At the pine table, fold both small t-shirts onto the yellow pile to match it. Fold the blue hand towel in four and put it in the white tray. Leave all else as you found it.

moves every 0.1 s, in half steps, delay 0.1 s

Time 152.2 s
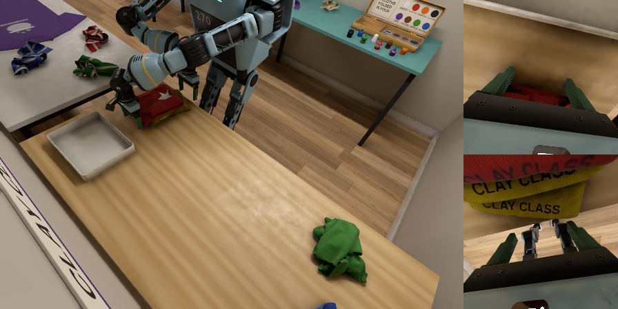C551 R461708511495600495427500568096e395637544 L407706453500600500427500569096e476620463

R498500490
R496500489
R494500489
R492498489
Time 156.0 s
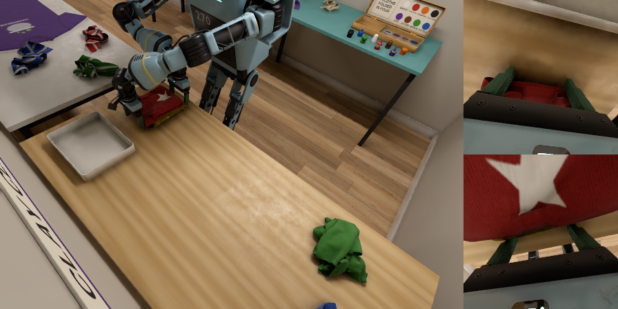C551 R451708498495600495427500569096e393633544 L408706454500600500427500568096e477618460

R509494513 L485496485
R512492518 L481496479
R509490516 L484492483500502500500
R505470515 L489472488500504500500
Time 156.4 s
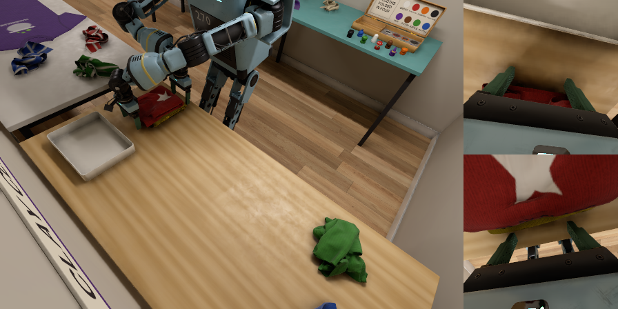C551 R453706502495600495427500568096e392633544 L405705451500600500427500568095e474622467

R499446515502500498500 L496450491500506500500
R497436513504500497500 L500438492498508500500
R497436513504500497500 L503438493500508500500
R497436513 L503438495500508500500
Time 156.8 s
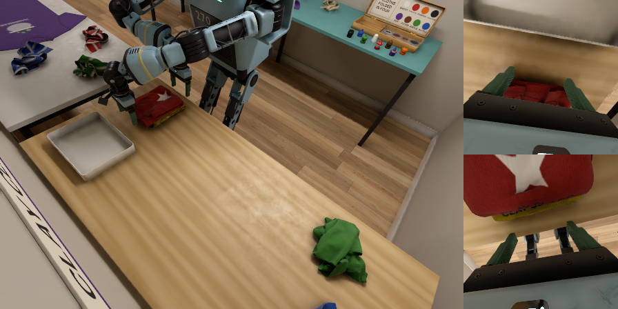C551 R453694505497600496427500568096e389627545 L404694449500600500431500572095e476613460

R495438513502500498503 L505440495500510500503e511448473
R484448509 L521448502500518500500
R470458504502500500500 L540460506500526500500
R465466501504500499500 L551466510502532500500
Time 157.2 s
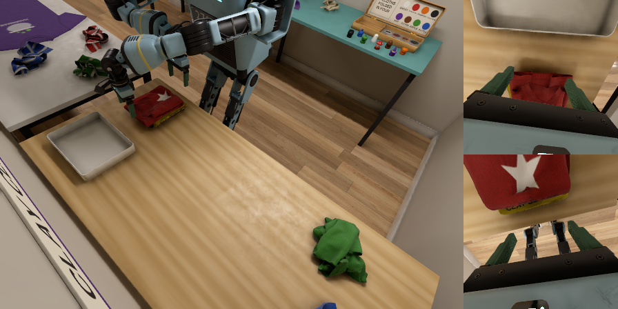C551 R449682507498600497427500568099e385620547 L409682449500600499441500581098e481601451

R465466499502500500503 L553464512502534500504
R464466501502500500500 L553464512500534500500
R464466501 L551464512500534500500
R465466501 L551466512500534500500e541458471
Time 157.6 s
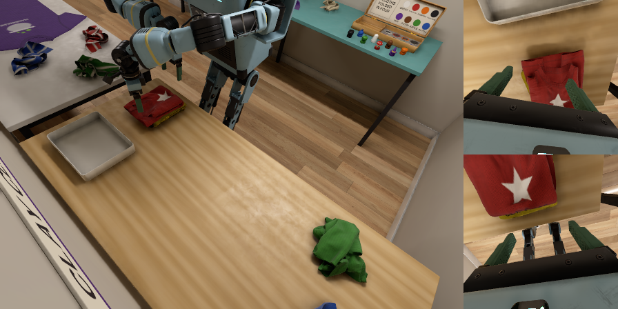C551 R442675507498600499427500568102e380614553 L420675452500600500463500593102e491591442

R465466499502500498504 L551466512502532500504e540458476
R465466501 L551466512502532498500
R464466501 L553468512500532498500
R464466501 L551464512500534500500
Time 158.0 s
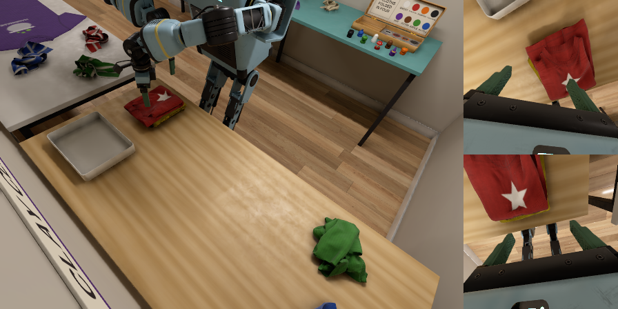C551 R434667507500600499427500568106e377609559 L431668454500600500487500599106e500583436

R465466501502500500504 L551464510500534500504
R465466501 L551466510500532500500
R467468500 L547468511502530500500
R480480500 L530480506502520498500
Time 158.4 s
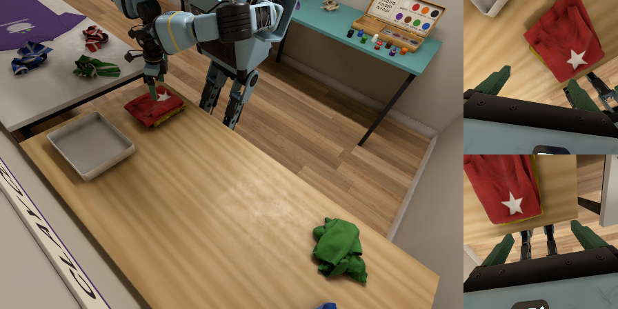C551 R427660507500600500427500568110e374605564 L442660456499600500511500599110e510578432

R492494500
L500500500500500500500
hold
hold
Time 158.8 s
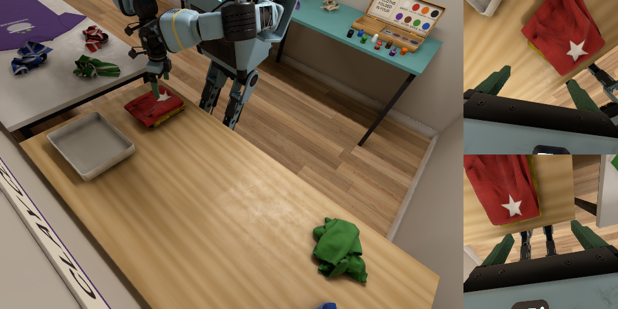C551 R426659507500600500427500568110e374604564 L443659457500600500514500599110e511578432

hold
B500501500
R500500500 B500503500
B500505500
L502500500 B500507500
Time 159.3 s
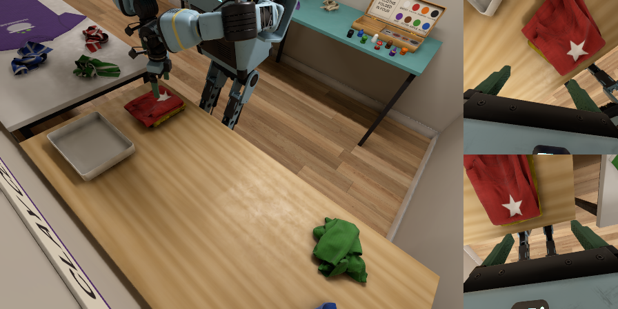C551 R426659507500600500427500568110e375604564 L444659456500600500514500599110e512578431

B499508500
B499510500
B500513500
B500515499
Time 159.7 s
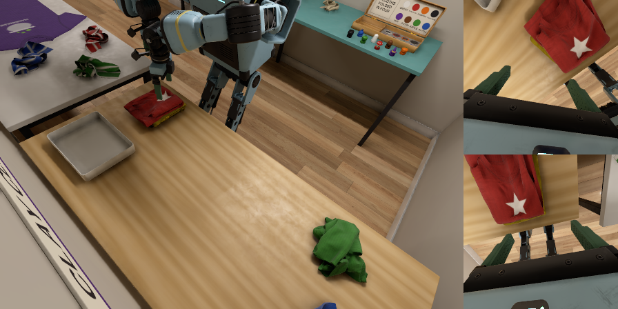C551 R430659503500600500427500568110e378604561 L448659453500600500514500599110e516577428

B500516499
B499518500
B499520500
B499521500
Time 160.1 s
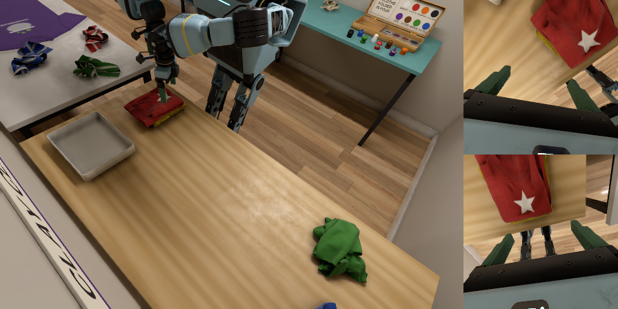C551 R435659499500600500427500569110e384604556 L453659448500600500514500599110e521577423

B500523500
B500525500
B499526499
B499528499
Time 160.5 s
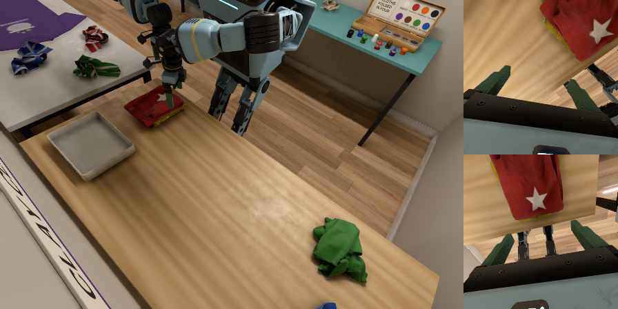C551 R443659492500600500427500569110e392604549 L461659441500600500514500599110e529577416

B499529499
B499530500
B499532500
B499533499
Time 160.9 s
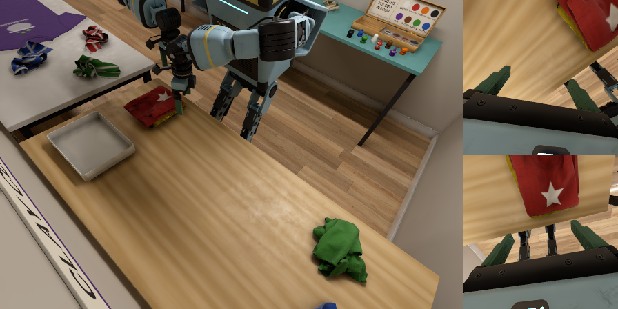C551 R453659484500600500427500569110e402604541 L470659433500600500514500599110e539578408

B499534499
B499535499
B499537500
B499538500
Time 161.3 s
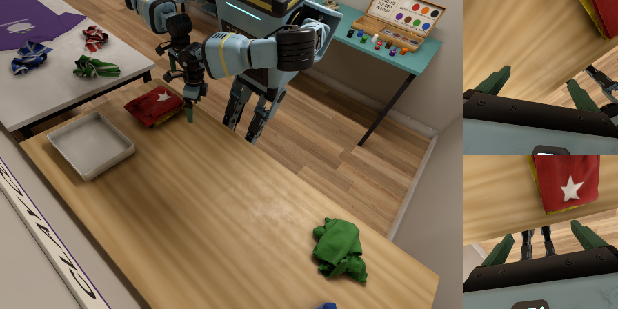C551 R464659474500600500428500569110e413604531 L481659423500600500515500599110e550577398

B499538499
B499539499
B499539499
B499540499
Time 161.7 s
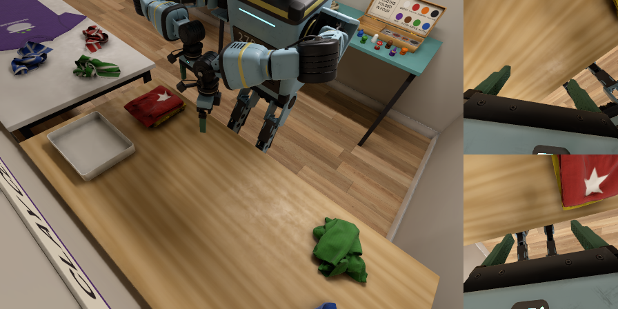C551 R477659463500600500428500569110e426604520 L494659412500600500515500599110e562577386

B499540499
B499541500
B499541500
B499541499
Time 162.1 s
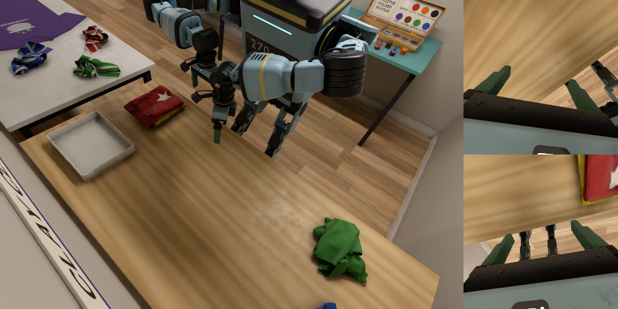C551 R490659451500600500428500569110e439604508 L507659400500600500515500599110e575577375

B499541499
B498542499
B498542500
B499541499
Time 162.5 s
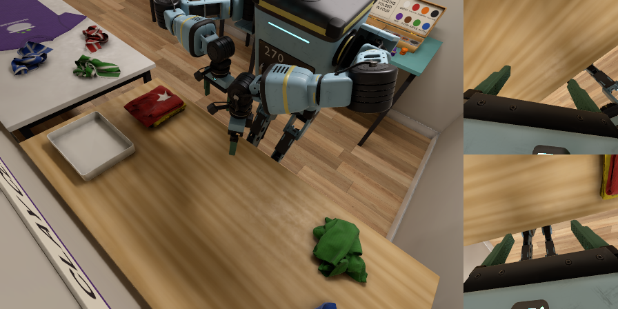C551 R503659439500600500428500569110e452604497 L520659389500600500515500599110e588578363

B499540499
B499540499
B499540500
B499539500
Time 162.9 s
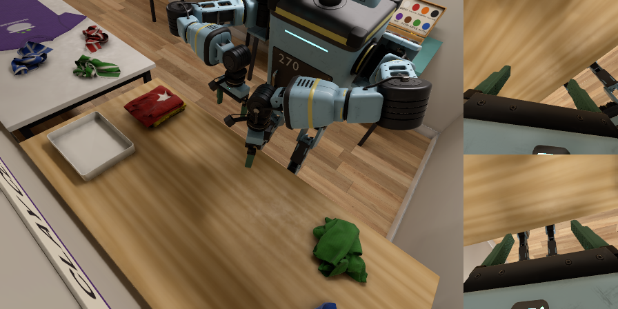C551 R516659428500600500428500570110e465604486 L533659377500600500515500599110e601578351

B499539499
B499538499
B499537499
B499536500
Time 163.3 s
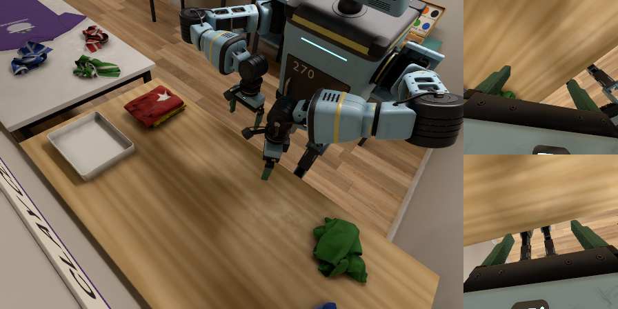C551 R528659417500600500428500570110e477604475 L545659366500600500516500599110e612578340

B499535500
B499534499
B499533499
B499532499
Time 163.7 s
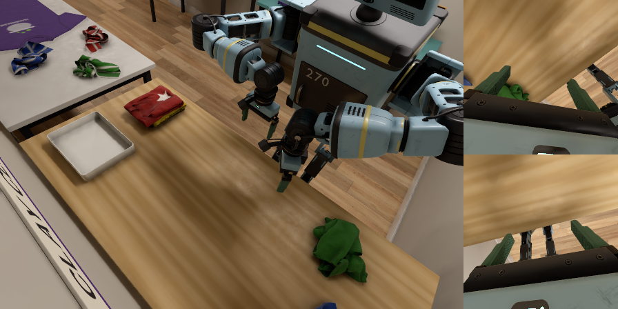C551 R539659407500600500428500570110e488604465 L555659356500600500516500599110e623577330

B499530500
B499529500
B499528500
B499526499
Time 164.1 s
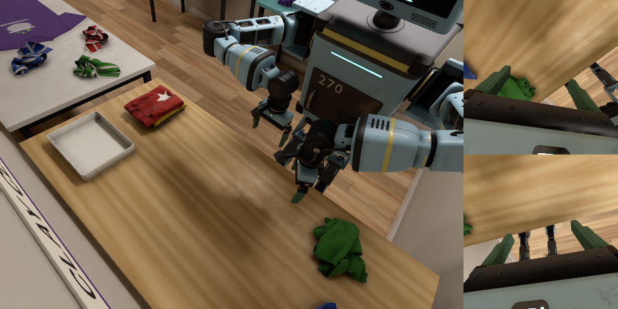C551 R549659398500600500428500570110e498604457 L566659347500600500516500599110e633577322

B500524499
B500523500
B499521500
B499519500
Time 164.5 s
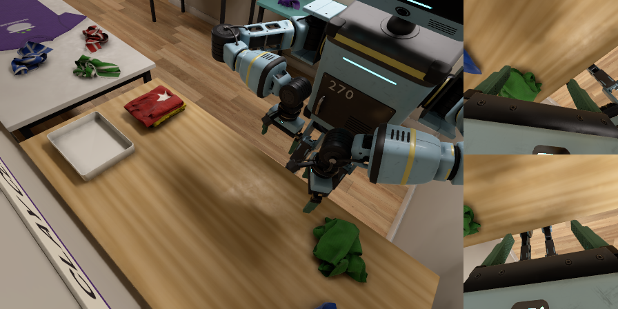C551 R555659392500600500429500570110e505604450 L572659341500600500516500599110e640578315

B500518499
B500516499
B499514500
B499512500
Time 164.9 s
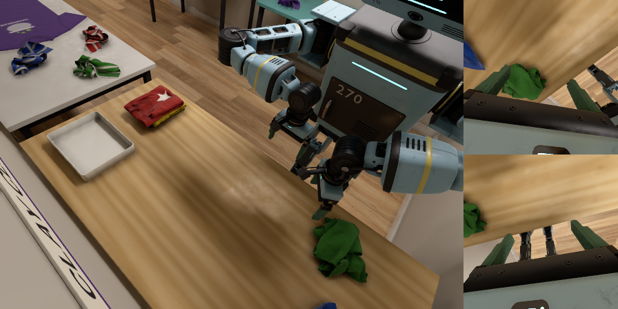C551 R561659387500600500429500570110e510604446 L577659336500600500516500599110e645578310

B500510500
B500508500
B500507500
B500505500
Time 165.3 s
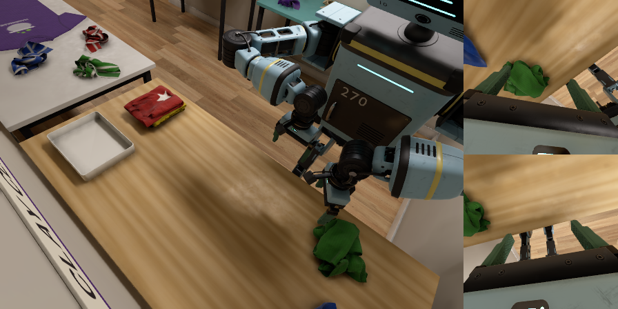C551 R563659385500600500429500570110e513604443 L580659334500600500516500599110e648578308

hold
hold
hold
hold
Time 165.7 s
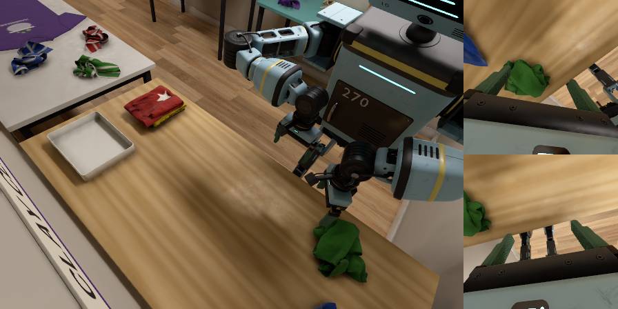C551 R564659385500600500429500570110e513604443 L580659334500600500516500599110e648577307

hold
hold
R505506487500486500500 L520504496500486500500
R510514471500472500500 L539508492500472500500
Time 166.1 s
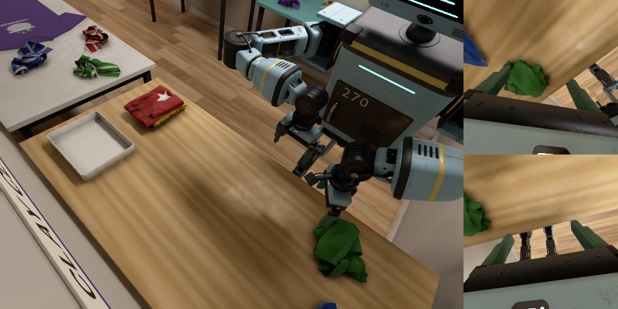C551 R564660383500600500424500565110e514604442 L583660333500600500509500600110e649577307

R513518465500468500500 L549510488500468500500
R513516465500468500500 L549510488500468500500
R511516465500468500500 L547510490500468500500
R511516465500468500500 L547510490500468498500
